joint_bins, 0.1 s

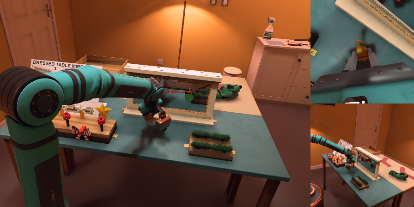R joints 23 -1 116 22 47 97, 663 -185 89, 42 12 -90, 69 -68 23, 32. Base. Camera -316 -377 739, 85 14 -50, 19 -98 5

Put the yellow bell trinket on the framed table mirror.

131 128 129 145 123 121 50 128 128 128
